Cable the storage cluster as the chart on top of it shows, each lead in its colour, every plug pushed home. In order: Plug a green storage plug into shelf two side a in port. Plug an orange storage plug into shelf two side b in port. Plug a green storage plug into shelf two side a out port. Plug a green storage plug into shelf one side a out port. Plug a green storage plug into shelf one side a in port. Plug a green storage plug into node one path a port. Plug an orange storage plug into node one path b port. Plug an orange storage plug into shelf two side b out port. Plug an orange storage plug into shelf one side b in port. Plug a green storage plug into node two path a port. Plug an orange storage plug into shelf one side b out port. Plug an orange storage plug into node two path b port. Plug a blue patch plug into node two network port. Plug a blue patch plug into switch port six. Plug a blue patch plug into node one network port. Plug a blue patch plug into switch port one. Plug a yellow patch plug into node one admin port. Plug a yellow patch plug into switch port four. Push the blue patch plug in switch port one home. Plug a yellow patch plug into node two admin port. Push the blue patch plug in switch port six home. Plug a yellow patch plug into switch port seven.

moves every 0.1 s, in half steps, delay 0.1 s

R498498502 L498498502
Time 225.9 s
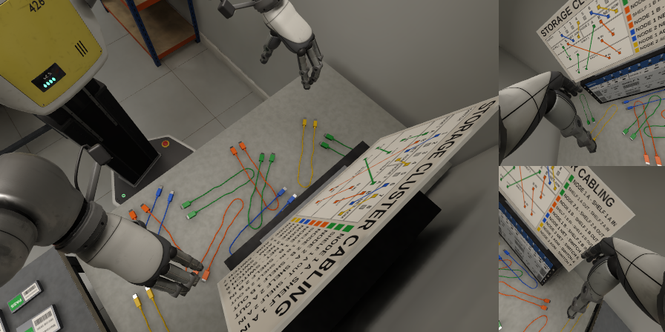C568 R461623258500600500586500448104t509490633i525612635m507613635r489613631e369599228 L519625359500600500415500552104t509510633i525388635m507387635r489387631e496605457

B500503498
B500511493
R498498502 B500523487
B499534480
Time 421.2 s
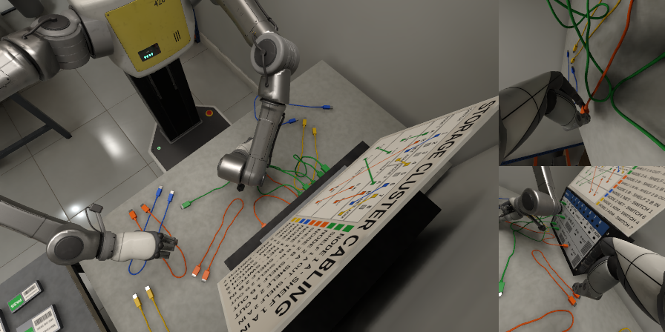C568 R439692269525597504597475495014t515529634i517572636m507547580r489544571e337607304 L494729360471579554412500452004t516464634i517435636m507451568r489453560e514635381

L512440498500478502500t502483494i503518493
L520424492502460502500t502479493i503521492e530466518
L528416490502444502500t503475491i504525490
L530420492502436502500t503472489i505528488
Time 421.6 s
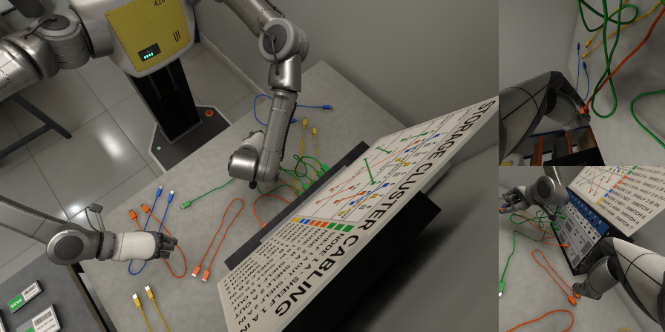C568 R439692269525597504597475495014t515529634i517572636m507547580r489544571e337607304 L497715358459578547425500434004t516464634i517436636m507451568r489453560e519628384

L528430496502432504500t504469486i505531485
L524436500502428506500t505466484i501534482
L522440502502428504500t505466484
L520442504502430504500t505466484
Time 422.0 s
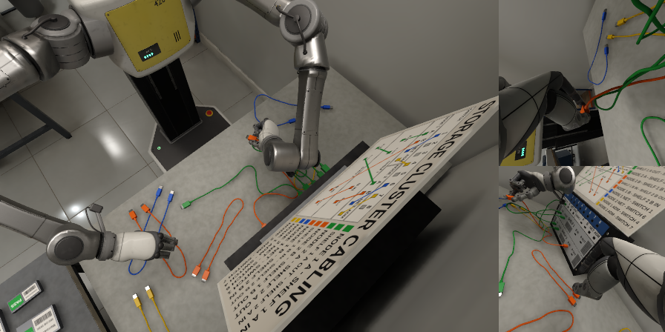C568 R440692269525597504597475495014t515529634i517572636m507547580r489544571e337607304 L502698355439577517473500404003t516463634i517436636m507451568r489453560e535622398

L518444502502430506500t505466485e555484569
L518444502500428506500t505466485e553478573
L518442502500428504500t505466484
L516442504498428504500t505466484
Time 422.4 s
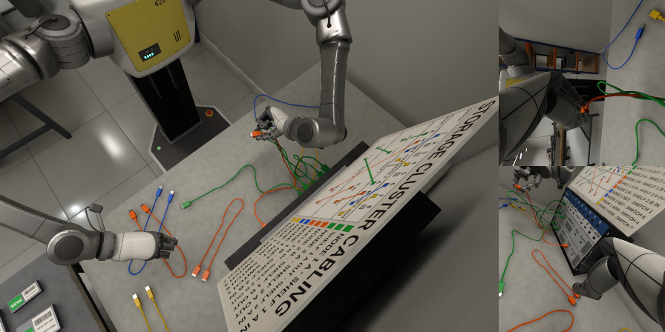C568 R439692269525597504597475495014t515529634i517572636m507547580r489544571e337607304 L505688354436576488519500402003t516463634i517436636m507451568r489453560e544618410

L516442502498428506500t505466484
L516442502498428506500t505466484
L514444500498430504500t505466484e529470598
L516452496496430504500t505466484e521470592
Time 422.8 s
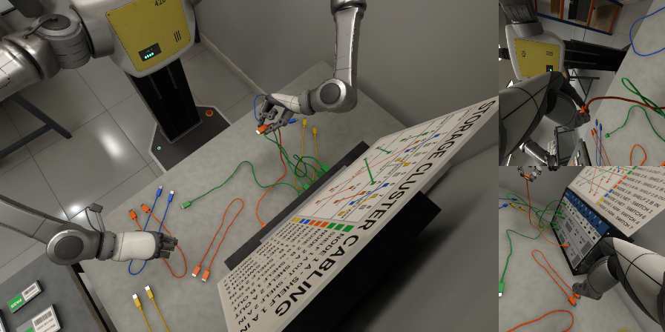C568 R439692269525597504597475495014t515529634i517572636m507547580r489544571e337607304 L509675352449574456566500425003t516463634i517436636m507451568r489453560e554612431

L518462492496428504500t505466484
L524476486496428502500t505466484
L528488478496428502500t505466484
L532504470494430502500t505466484
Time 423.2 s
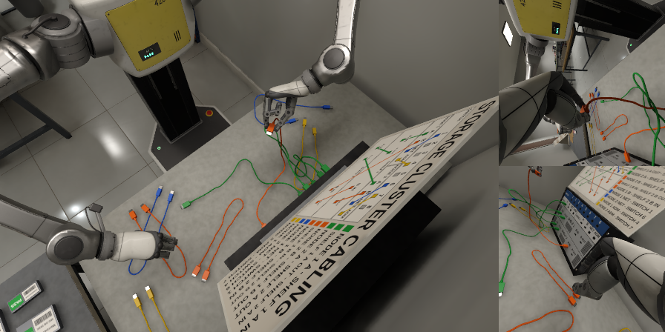C568 R439692269525597504597475495014t515529634i517572636m507547580r489544571e337607304 L515668348478572435595500469003t516463634i517436636m507451568r489453560e558606450

L535518463494430502500t505466484
L541532457496428500500t505466484
L545542451496428498500t505466484
L545546449494430498500t505466484
